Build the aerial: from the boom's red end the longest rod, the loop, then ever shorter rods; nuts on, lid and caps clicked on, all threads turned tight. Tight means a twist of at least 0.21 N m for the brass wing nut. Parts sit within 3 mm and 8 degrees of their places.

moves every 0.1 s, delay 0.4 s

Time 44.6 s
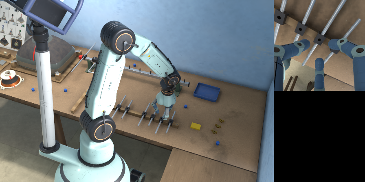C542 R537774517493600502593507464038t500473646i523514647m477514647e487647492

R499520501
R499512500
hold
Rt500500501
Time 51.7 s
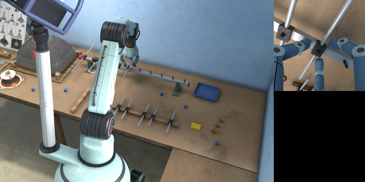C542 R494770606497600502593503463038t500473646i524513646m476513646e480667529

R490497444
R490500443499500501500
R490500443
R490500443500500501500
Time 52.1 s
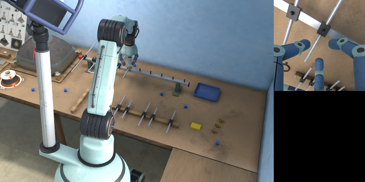C542 R492762596497600503593504463038t500473646i524513646m476513646e479659518

R490502444
R490506445499500501500
R490515449
R491524457499500501500
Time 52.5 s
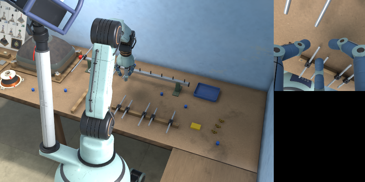C542 R488761571496600503593505463038t500473646i524513646m476513646e475648499

R493527472
R496525487
R498516496
hold
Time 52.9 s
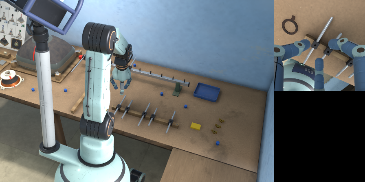C542 R483766544495600503593506463038t500473646i524513646m476513646e471642481

R500501500
hold
hold
hold
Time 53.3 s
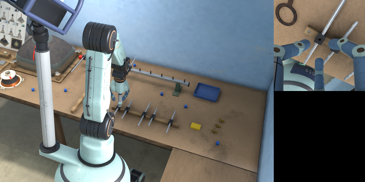C542 R481774539494600503593507463038t500473646i524513646m476513646e472643485

R500512502
R500524504500499500500
R499526504
R499521502
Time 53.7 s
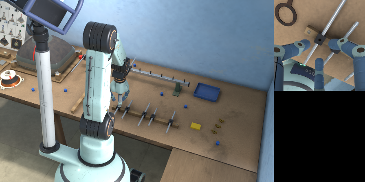C542 R481774539494600503593507463038t500473646i524513646m476513646e472643485

R499512500
hold
R500501500t500500501
hold
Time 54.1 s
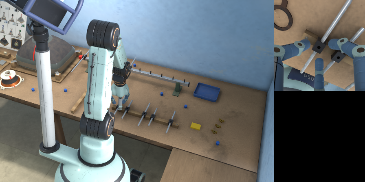C542 R481782540494600502593507464038t500473646i524513646m476513646e474646494

Rt500503501i496498500m504498500
R500500500t500504500
R499499500t500505500m504498500
Rt500505500i496498500m504498500
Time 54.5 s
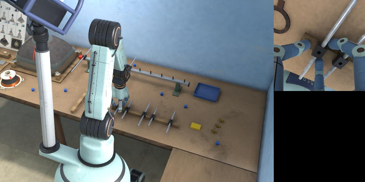C542 R481785540494600503593507464038t500474646i524513646m476513646e475647497

Rt500505500i496498500m504498500
Rt500505500i496498500m504498500
Rt500505500i500501500m500501500
Rt500503500
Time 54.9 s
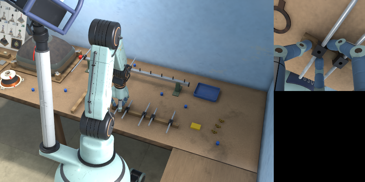C542 R480785540494600503593507464030t500478646i520511646m480511646e475647496

R500499500t500503499i494497498m506497498
R502491499t500505497i489493495m511493495
R503481500t500507496i486491494m514491494
R504469503i488493494m513493494
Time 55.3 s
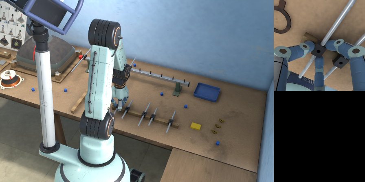C542 R480785540494600503593507464025t500482647i519511647m481511647e475646496

R506460507i488495494m512495494
R512458518i488495495
R517462531
R521473544m512495495
